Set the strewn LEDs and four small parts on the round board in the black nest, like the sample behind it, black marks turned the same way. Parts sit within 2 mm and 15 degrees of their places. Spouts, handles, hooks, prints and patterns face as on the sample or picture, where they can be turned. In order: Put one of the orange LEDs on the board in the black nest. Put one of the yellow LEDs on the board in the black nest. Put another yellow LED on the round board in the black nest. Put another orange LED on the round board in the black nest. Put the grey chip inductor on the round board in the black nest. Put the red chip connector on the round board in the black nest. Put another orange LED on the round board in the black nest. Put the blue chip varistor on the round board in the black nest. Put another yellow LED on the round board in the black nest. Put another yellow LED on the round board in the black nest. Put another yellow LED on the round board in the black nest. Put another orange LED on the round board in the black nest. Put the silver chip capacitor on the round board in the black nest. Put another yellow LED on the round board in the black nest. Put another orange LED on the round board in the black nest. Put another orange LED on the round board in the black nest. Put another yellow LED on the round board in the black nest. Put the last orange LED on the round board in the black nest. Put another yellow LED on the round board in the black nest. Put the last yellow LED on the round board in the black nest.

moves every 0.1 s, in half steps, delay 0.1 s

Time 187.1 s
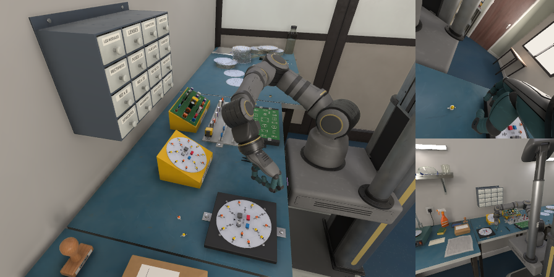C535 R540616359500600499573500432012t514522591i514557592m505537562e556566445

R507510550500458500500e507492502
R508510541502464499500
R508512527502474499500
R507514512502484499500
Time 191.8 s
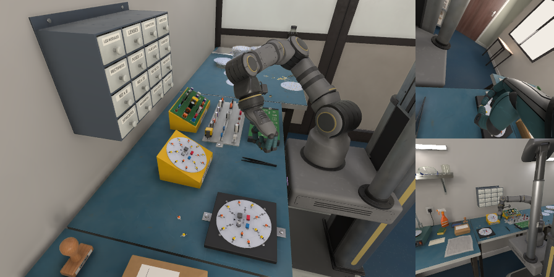C535 R535589370500600500539500408000t514528591i516544592m505537559e577548450

R468390491498580501500e593416447
R472406476498578501500e593418427
R472426463500576500500e590424407
R471448452500572500500e578432391
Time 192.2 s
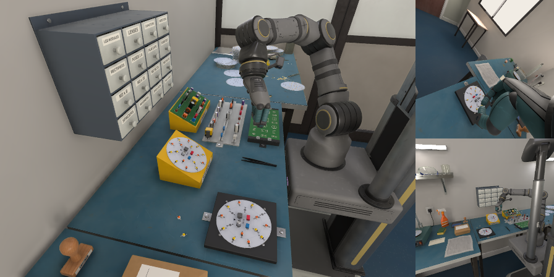C535 R530571369500600500494500400000t514528591i516544592m505537559e593534439

R468474444500566500500e563446385
R463498440498558501500e544462389
R458520441500552500500e524476399
R453538445500548500500e508486411
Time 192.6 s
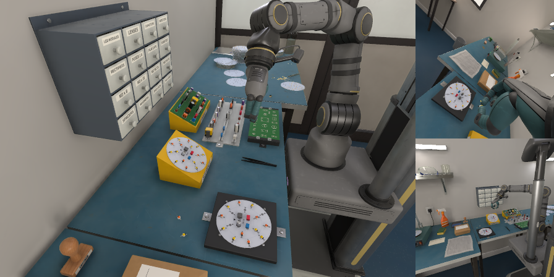C535 R525567359500600500457500409000t514528591i516544592m505537559e602526420

R451550449500546500500e495490424
R449562456498544501500e486496435
R450568460498540501500e478500444
R452572466498538501500
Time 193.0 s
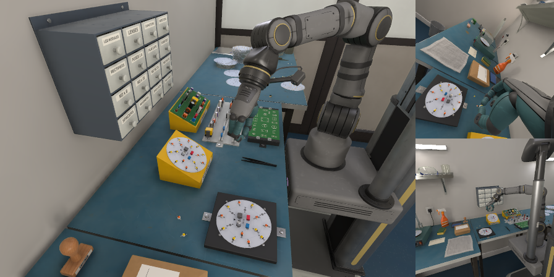C535 R517575350500600501435501424000t514528591i516544592m505537559e600525408

R454570472498536501500
R459566478498532501500
R465558484500528500500
R473546490500520500500
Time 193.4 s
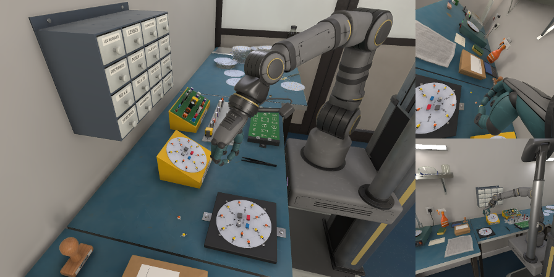C535 R509587346500600500421500439000t514528591i516544592m505537559e594526401

R484530495500514500500e481504492
R492514499
hold
hold
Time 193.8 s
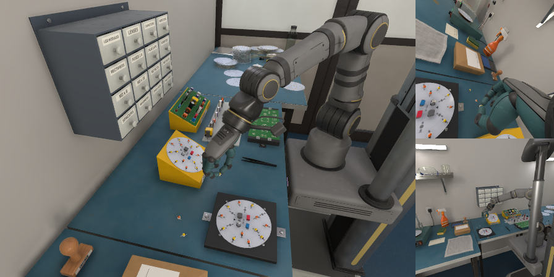C535 R506592344501600500416501446000t514528591i516544592m505537559e592527400

hold
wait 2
R500492503
R500484503
R500482500498496501500
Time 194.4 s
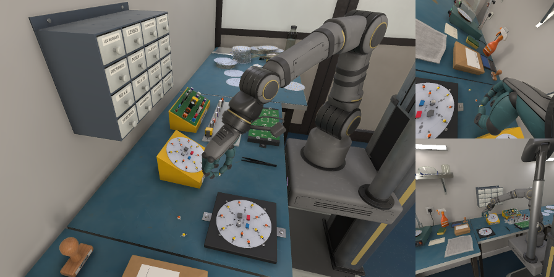C535 R506591344500600500416500445000t514528591i516544592m505537559e592526400

R502490496498490501500
R506504491500480500500
R510516487500470500500
R512528483500462500500
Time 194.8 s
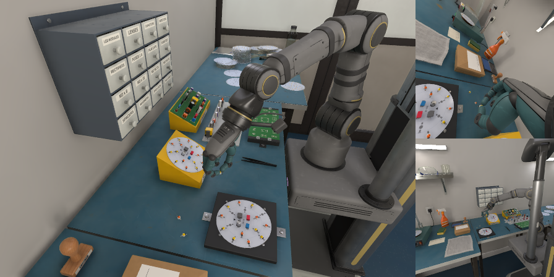C535 R507591343500600500422500438000t514528591i516544592m505537559e592527400

R516534481498458501500
R516538481500456500500
R516538478500456500500
R514540479500456500500
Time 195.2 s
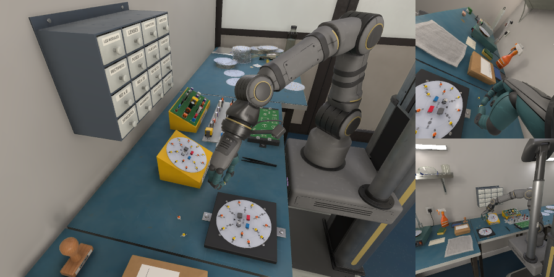C535 R510597339500600500439500421000t514528591i516544592m505537559e589527399

R514540479500454500500
R514544479500454500500
R516546481499454498500
R514548479499456498500
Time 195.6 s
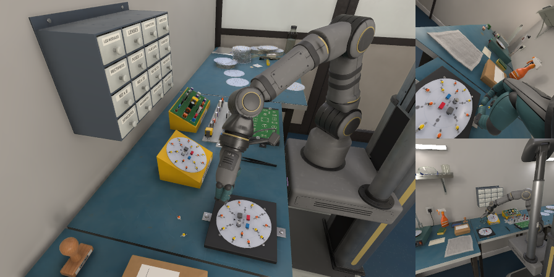C535 R512605336500600500462500407000t514528591i516544592m505537559e583529398

R514546479499456498500
R511542482498462501500
R508538484500468500500
R502530486500480500500
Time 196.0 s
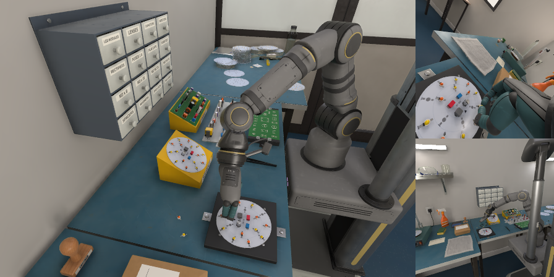C535 R515612332500600500484500401000t514528591i516544592m505537559e576532396

R499522488500488500500
R497514492
R496508495
hold
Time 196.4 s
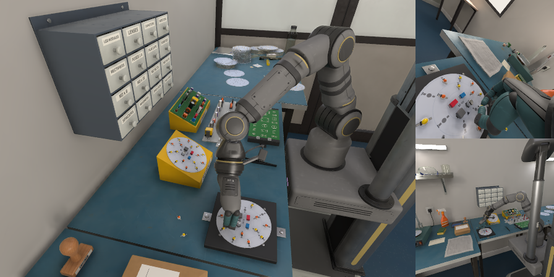C535 R514615330500600500490500401000t514528591i516544592m505537559e573534395

hold
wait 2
R500508503500504500500
R500516503500506500500
R500520503
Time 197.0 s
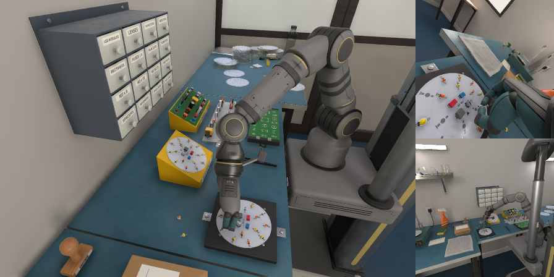C535 R514616330500600500489500401000t514528591i516544592m505537559e573534395

R498518501
hold
hold
R501500502
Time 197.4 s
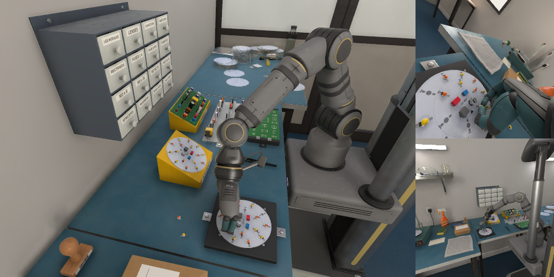C535 R514619330500600500487500401000t514528591i516544592m505537559e572535394

hold
hold
Rt500501500
Ri500499500
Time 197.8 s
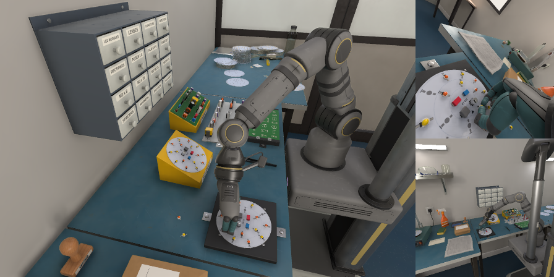C535 R514619330500600500487500401000t514528591i516544592m505537559e572535395

Rt500499500i500501500
Rt500498500i500502500
Rt500497500i500503500
Rt500493500i499510500m500500501
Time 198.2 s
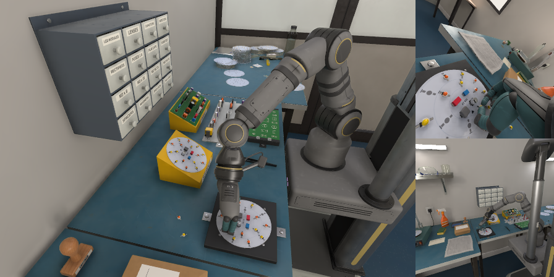C535 R514619330500600500487500401002t514527591i516546592m505537559e572535395

Rt499493500i498511500m500500502
Rt500496500
Rt500499500m500500502
Rt500501500
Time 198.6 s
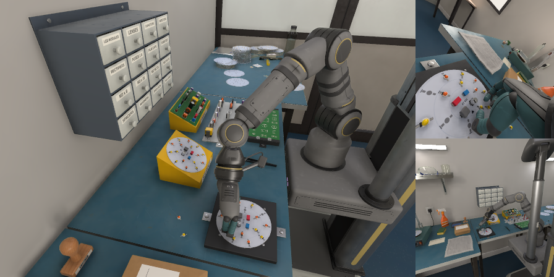C535 R514619330500600500487500401012t514522591i514556592m505537562e572535395

R500498503
R500488503
R497478502
R488472504500506500500
R478474507500510500500
